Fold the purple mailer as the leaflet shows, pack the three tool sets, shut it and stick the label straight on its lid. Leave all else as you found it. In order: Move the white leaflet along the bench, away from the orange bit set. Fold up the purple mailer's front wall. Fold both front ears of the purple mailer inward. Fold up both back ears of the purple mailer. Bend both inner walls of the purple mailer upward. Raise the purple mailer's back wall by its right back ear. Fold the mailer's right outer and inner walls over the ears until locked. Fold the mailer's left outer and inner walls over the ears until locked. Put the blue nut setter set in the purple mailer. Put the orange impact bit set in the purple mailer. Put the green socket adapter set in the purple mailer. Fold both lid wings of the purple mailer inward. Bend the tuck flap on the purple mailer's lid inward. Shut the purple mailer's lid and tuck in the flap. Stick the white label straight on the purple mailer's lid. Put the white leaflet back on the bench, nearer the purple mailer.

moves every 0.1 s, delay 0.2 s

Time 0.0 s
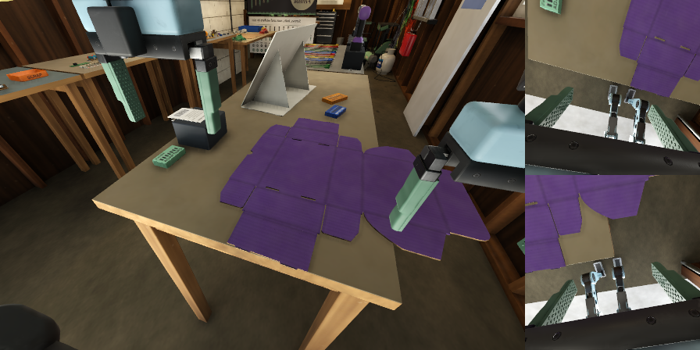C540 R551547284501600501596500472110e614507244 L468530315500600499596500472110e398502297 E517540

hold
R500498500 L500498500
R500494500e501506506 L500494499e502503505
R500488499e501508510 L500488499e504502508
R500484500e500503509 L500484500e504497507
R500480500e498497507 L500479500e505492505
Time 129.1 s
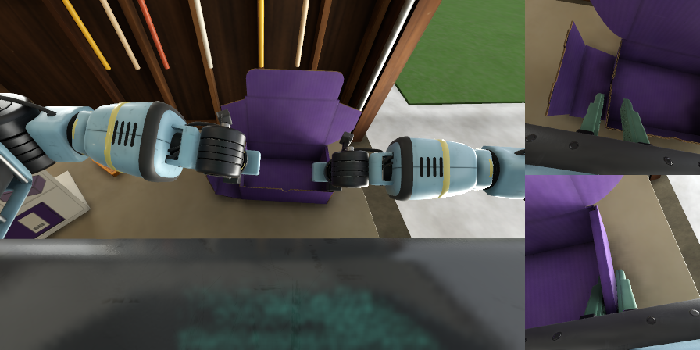C556 R546630341507585552600495495012e613560293 L484605330503587550600500494026e405552306 E500556

hold
L490497512488502494540
L479492523477504487540
L473487529472504484540
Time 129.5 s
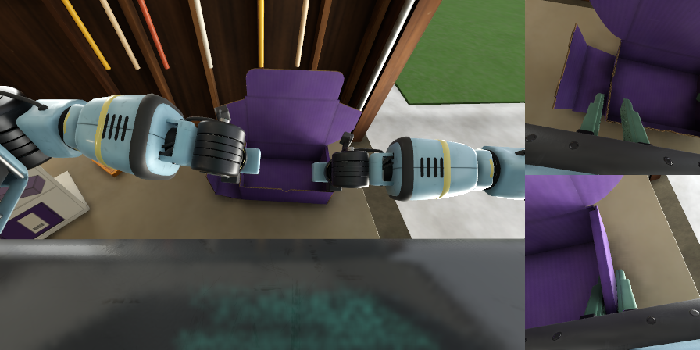C556 R546630341507585553600495495012e613560293 L484603329502587550600501494026e405550306 E500556

L474488527472504483540
L478494523476505479540
L480505517481505474532
L484520509488503471500
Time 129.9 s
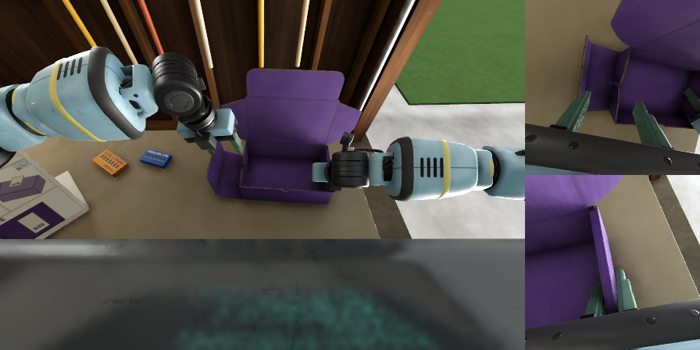C556 R546630341507585553600495495012e613560293 L476598338521596520598480491063e391549299 E500556

L490532503495501471500
L496541500498500478500
L501541500499500487500
L503527500
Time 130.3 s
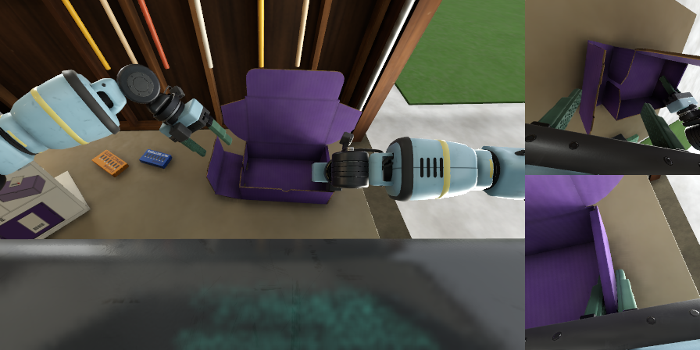C556 R546630341507585553600495495012e613560293 L467604344561579496579438495094e382562289 E500556

hold
L500501500501500500500
hold
hold
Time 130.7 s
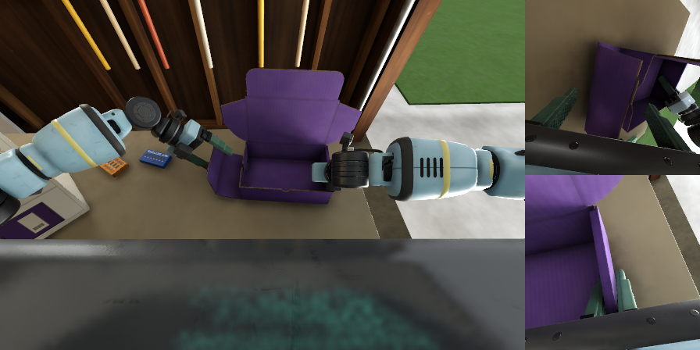C556 R546630341507585553600495495012e613560293 L468615344570571495571429496098e382570286 E500556

L511509500e507501505
L522515499e513505509
L527505498
L527491498
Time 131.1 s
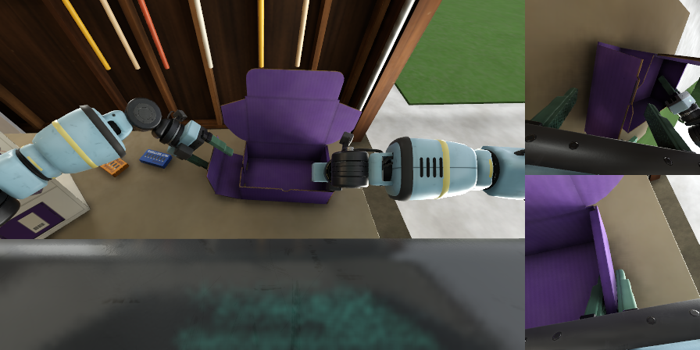C556 R546630341507585553600495495012e613560293 L469616344570571496571429495098e383570286 E500556

L526480500500500499500
L527478499
L530482499500500498500
L531487498500500497500
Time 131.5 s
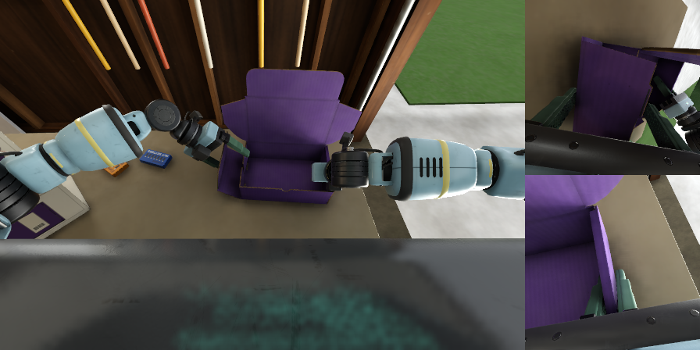C556 R546630341507585553600495495012e613560293 L480614343571571496571429495098e388570291 E500556

L520494499
hold
L500500501500500499500
hold
